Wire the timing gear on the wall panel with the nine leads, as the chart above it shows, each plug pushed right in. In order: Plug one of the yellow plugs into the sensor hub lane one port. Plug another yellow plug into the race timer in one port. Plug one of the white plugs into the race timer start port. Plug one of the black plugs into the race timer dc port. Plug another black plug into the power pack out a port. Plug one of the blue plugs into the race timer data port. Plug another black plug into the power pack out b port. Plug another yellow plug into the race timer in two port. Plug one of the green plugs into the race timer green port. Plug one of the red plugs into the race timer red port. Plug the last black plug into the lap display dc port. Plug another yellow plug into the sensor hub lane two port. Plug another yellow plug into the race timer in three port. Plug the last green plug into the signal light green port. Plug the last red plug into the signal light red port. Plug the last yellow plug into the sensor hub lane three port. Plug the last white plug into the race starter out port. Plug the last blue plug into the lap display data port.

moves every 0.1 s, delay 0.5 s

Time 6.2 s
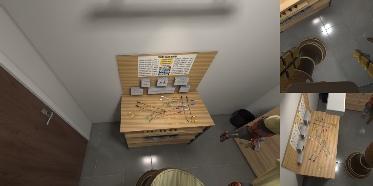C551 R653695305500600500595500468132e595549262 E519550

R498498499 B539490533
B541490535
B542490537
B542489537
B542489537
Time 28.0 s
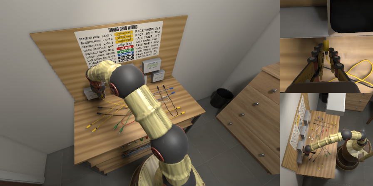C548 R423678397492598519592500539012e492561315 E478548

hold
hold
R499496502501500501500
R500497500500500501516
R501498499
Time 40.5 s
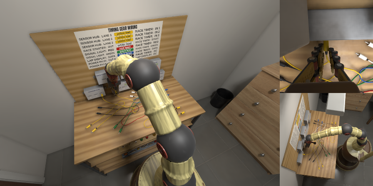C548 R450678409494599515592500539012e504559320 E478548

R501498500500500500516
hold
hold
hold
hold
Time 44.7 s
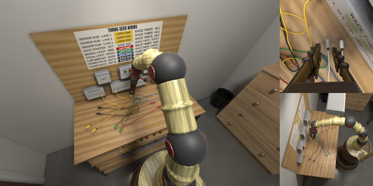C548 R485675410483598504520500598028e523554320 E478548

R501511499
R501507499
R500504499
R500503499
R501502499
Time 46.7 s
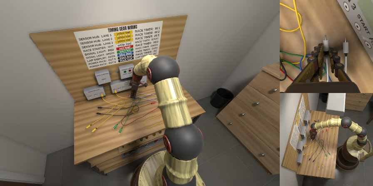C548 R485691411483598502515501599012e521561328 E478548

R500459494500514500500
R500459492500524500500
R499465491499531500500
R498474490499535500500
R497484491499536500500
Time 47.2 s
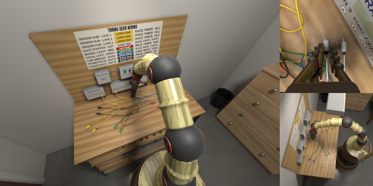C548 R486686411483598503515500599012e522559325 E478548

R496491494500537500500
R493502500499536500500
R491512507499532500500
R490521514500520500500
R492524517
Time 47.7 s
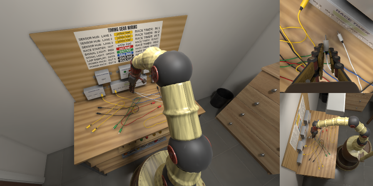C548 R485668408486598510557500582012e523549313 E478548

R494519515501502501500
R497512509
R499504504
hold
hold
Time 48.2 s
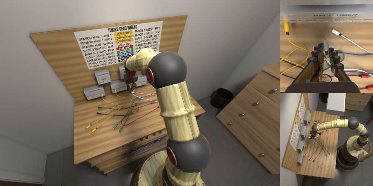C548 R481671410494599515592500539012e519551314 E478548

hold
hold
R500499502
R500499504
R499499505
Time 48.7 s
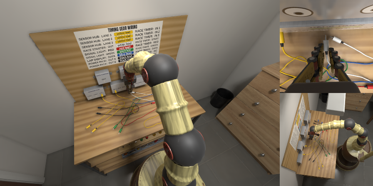C548 R479678414493598516593500537012e517555319 E478548

R499498505
R499498504
R499498504
R499498505
R498497505
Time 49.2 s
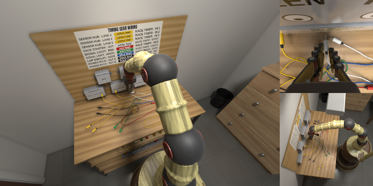C548 R479678415494599516593500537012e517555320 E478548

R498497506
hold
hold
hold
hold
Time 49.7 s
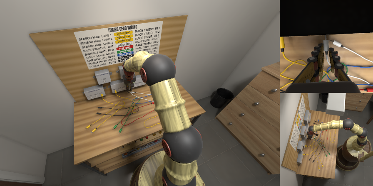C548 R477678418494599516593500537012e516557322 E478548

R500497502
R499497504
R498497506501499501500
R498496507502499501500
R497496508
R497496509
hold
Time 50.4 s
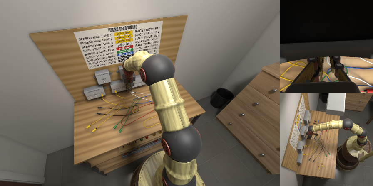C548 R477678419494599516593500537012e515557323 E478548

hold
R499497502501500501500
R500498500500500500516
R501499499
hold
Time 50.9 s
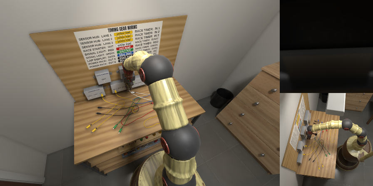C548 R476678421494599515593500538012e515559325 E478548

hold
R501498499
hold
hold
hold
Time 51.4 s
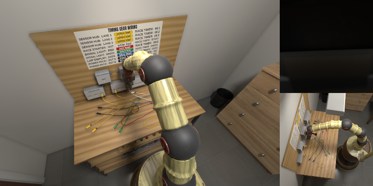C548 R476678421494599514593500538014e515559325 E478548

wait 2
R503493496
R506488493
R513481490
R523479490
R537481495500502500500
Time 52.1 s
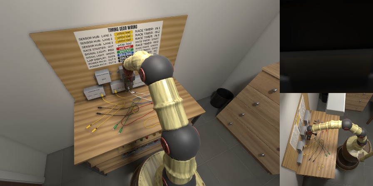C548 R476678420494599515592500538028e515558324 E478548

R548486501500504500500
R553492507500505500500
R553495512500506500500
R553499514500506500500
R552501516500506499500
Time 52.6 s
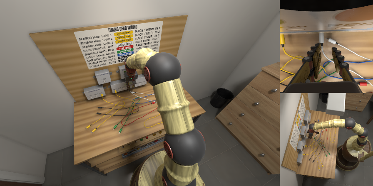C548 R483670417494599515593500538028e519554319 E478548

R552502516500507499500
R551503518501507499500
R550506518501507499500
R547509517501506499500
R540511515501506500500
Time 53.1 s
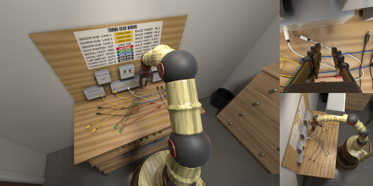C548 R510668422494599516596501529028e529551318 E478548

R531513512501505500500
R518513507
R508511503
R501506500
hold
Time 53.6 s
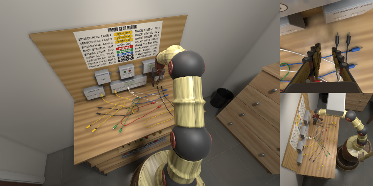C548 R536672432497599516599501517028e538556326 E478548

hold
hold
hold
hold
hold
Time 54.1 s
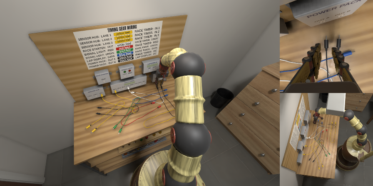C548 R543678435497598517599501514028e542560330 E478548

R499497498
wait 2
R499498499
hold
R499502499500501499494
R499509499500502499500
R499515498500502500500
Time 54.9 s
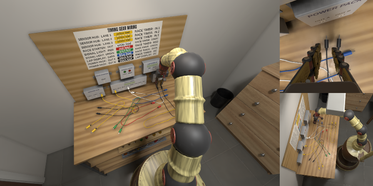C548 R543678435497598517599500514028e542560330 E478548

R500518498500502500500
R500518498
R499516499
R499511499
R500506499
R500503499
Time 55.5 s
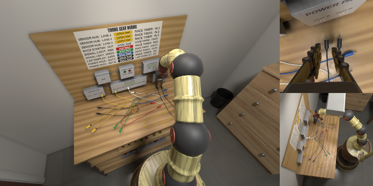C548 R543682435498599517599500511028e542561332 E478548

R500502498
hold
R499500498500500500477
hold
hold
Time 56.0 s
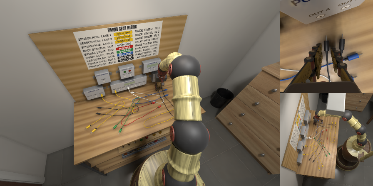C548 R543690435499599517599500510022e542564334 E478548

hold
hold
hold
R500500499
hold
hold
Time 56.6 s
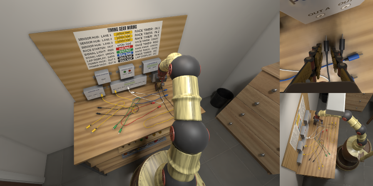C548 R543691435498598517599500510022e542565335 E478548

hold
hold
hold
R500493499
R500485498
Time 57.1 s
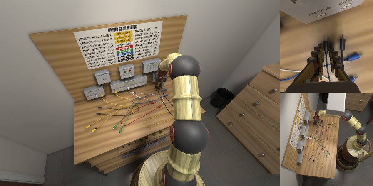C548 R543691435498599517599500510013e542565335 E478548

R499472497
R496463495500498500500
R488457489500495500500
R480456483500491500500
R470463477500488500500
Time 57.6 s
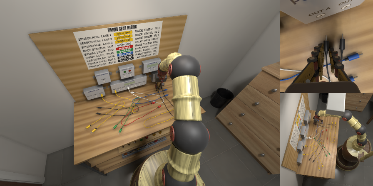C548 R543690435498599517599500510012e542564334 E478548

R461474475499486500500
R455493481499485500500
R455509491499487500500
R465522504499492501500
R478524513500496501500
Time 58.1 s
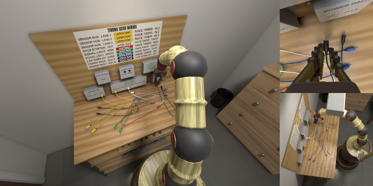C548 R537670430497598518598500520012e540555325 E478548

R490519513
R496512509
R498504504
hold
R500499499
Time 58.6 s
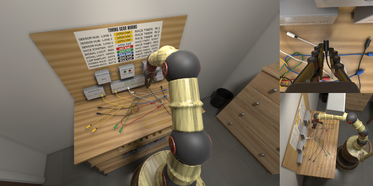C548 R517672426494599515592500539012e533553322 E478548

hold
hold
hold
R501498499
hold
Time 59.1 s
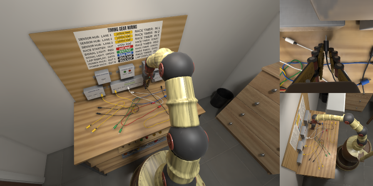C548 R514677429493598516592500540012e531557327 E478548

hold
hold
R500498500
R499499503
R498499504
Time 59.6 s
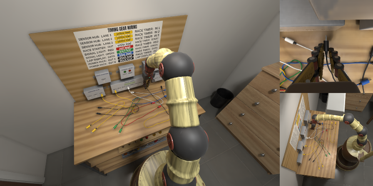C548 R515678429493599516592500540012e531558327 E478548

R498498505
R498497504
R498498504
R498499504501500500500
R498498504
R498497504
R498497504
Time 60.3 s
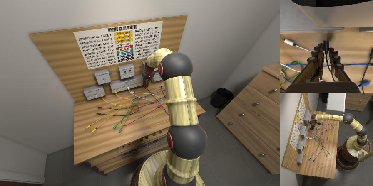C548 R514678431493599516592500540012e531559328 E478548

hold
hold
hold
R499497501
R499497503
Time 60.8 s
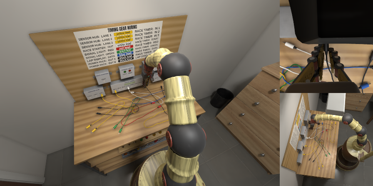C548 R513678433493599516592500540012e530560330 E478548

R498497505
R497496506502501501500
R497496507
R497496508
R497496509
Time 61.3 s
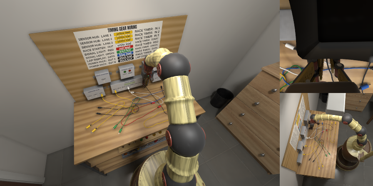C548 R513678434494599516592500540012e530560330 E478548

hold
hold
R499497502502500500500
R500498500500500500516
R500498499
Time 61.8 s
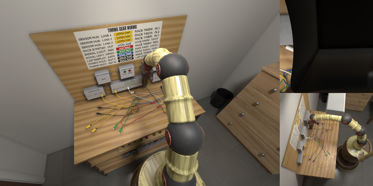C548 R512678436494599515592500539012e530561332 E478548

hold
hold
hold
hold
hold
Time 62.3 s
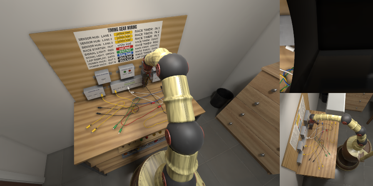C548 R512678435494599514592500539012e530562332 E478548

hold
hold
hold
hold
hold
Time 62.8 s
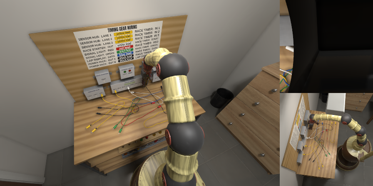C548 R512678435494599515592500539018e530561332 E478548

R502494496
R504488493
R509481489
R516478486500502500500
R529478488500506500500
R541482494500510500500
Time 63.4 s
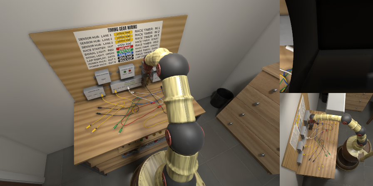C548 R512678435494599515592500539028e530561331 E478548

R548489502500514500500
R550495508500517500500
R549502511500518499500
R545506512500517499500
R536510511500515499500
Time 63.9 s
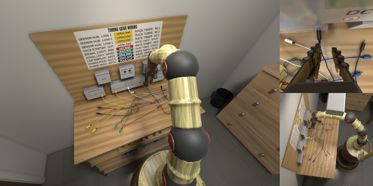C548 R522668430494599516594500534028e534555325 E478548

R527514509501512500500
R515515505501507499500
R506512501
R500505499
hold
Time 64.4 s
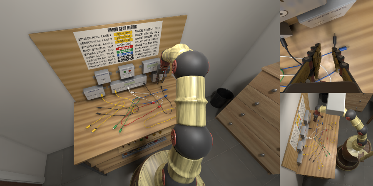C548 R546669435499599517600500504028e542556327 E478548

hold
hold
hold
hold
hold
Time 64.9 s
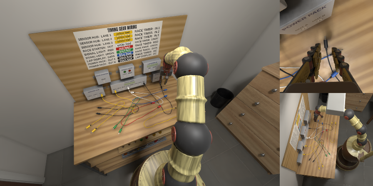C548 R552675437501599517600500496028e545560331 E478548

hold
R499498499
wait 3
R499506498500497500494
R499515497500495500500
R500523497500495501500
R500524498
R500522499501498500500
R499517499
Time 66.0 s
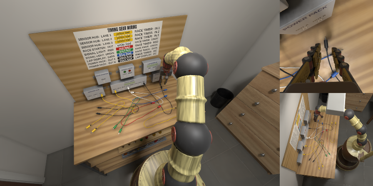C548 R552675438501598517600500496028e545560331 E478548

R499510499
R500506498
R500503499
hold
hold
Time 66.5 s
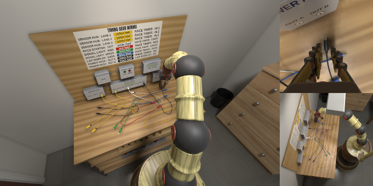C548 R552688437499598517600500503022e545564334 E478548

R499500499500500500478
hold
hold
R500500499
hold
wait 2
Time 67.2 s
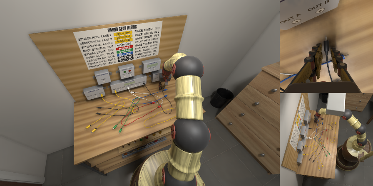C548 R552691437499598517600500503022e546566336 E478548

hold
hold
hold
R500492498
R500484498
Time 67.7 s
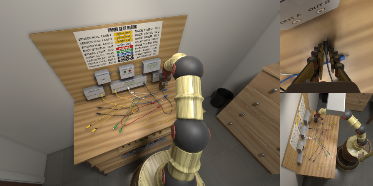C548 R552691437499598517600501503013e546566336 E478548

R499472498
R499463496500498500500
R498453493499492500500
R496451490499486500500
R490469493500479500500
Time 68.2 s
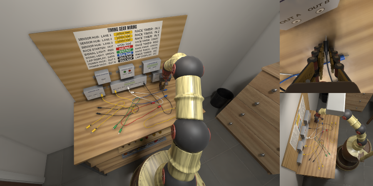C548 R552690437499598517600500503012e546566336 E478548

R485492499500475500500
R485513510499482500500
R488523517
R491521516
R494513510
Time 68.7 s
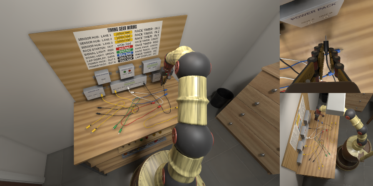C548 R551671435497598518599500514012e545557327 E478548

R497503503
R499499499
hold
hold
hold
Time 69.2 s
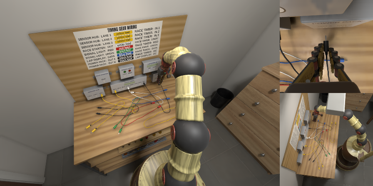C549 R545676439493599515593501537012e544563334 E478548

hold
R499498501501499500500
R498499503502498500500
R498499504
R498498504
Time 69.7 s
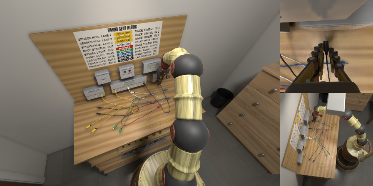C548 R544678441493598516593500537012e544564335 E478548

R497498504
R497498503
R497498504501500500500
R498497505
R497497506
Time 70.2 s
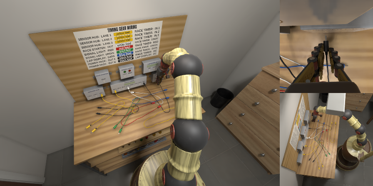C548 R544678442493598517592500539012e544564336 E478548

R499499500500500500500
R499498500501500500500
hold
R499498500
hold
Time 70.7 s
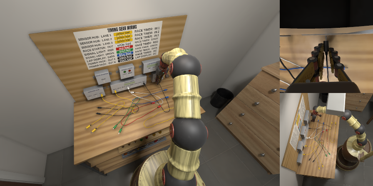C548 R543678445493598517592500539012e543566338 E478548

hold
R499498500
R499497500502500501500
R499495501502501501500
R498494503
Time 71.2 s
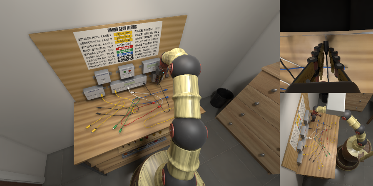C548 R543678444493598516592500539012e543566338 E478548

R498496503
R498496503
R498497502502500501500
hold
hold
hold
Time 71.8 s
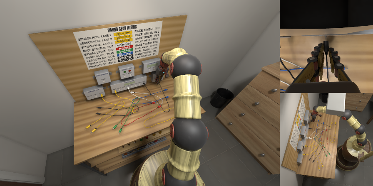C548 R543678445493598518592500538012e543565337 E478548

R499496501
R498496503502499500500
R497496505503499501500
R496496507
R496495509503500501500
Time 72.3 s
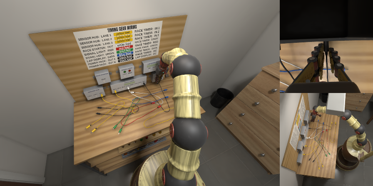C548 R542678445492598518593500538012e543566337 E478548

R495495510
hold
R496494509
hold
hold
